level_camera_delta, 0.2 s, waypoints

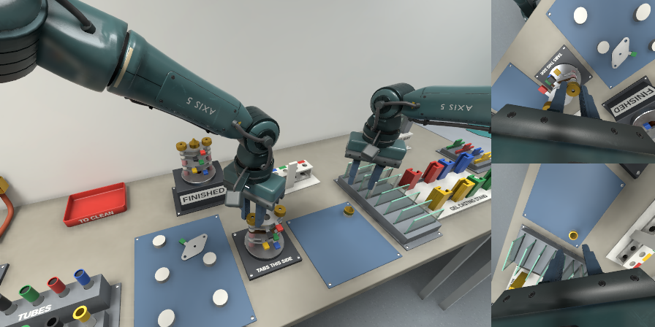R 288 383 433, 0 100 0, -92 0 39, 35. L 15 387 324, 0 100 0, -81 0 58, 24. Base. Head 0 37. Camera 505, 0 60 80, 100 0 0

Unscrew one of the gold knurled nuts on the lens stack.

R500485496499558500500 L501500500500438500492 B500500500
